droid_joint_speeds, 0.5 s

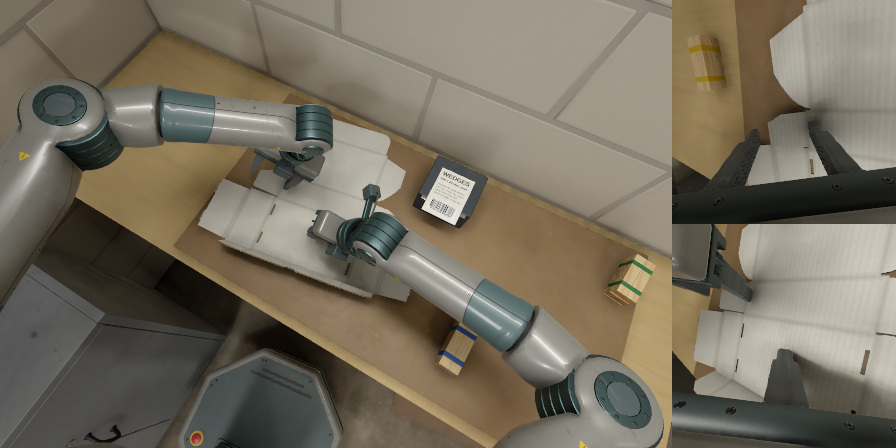R joints 77 39 -92 112 -102 48 -107, 575 -24 32, 14 57 -81, 5 -82 -57, 0. L joints 91 9 -107 75 -96 100 -112, 664 121 49, -2 47 -88, 5 -88 -47, 75. Torso joints 755. Base. Camera 354 -176 764, 33 15 -93, 37 -93 -1

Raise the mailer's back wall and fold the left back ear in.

[0.00, 0.01, 0.00, 0.02, -0.02, 0.00, 0.02, 1.00, -0.21, 0.66, 0.43, 0.39, 0.20, -0.70, -0.34, 0.38, 0.002, 0.000, -0.001, -0.005]
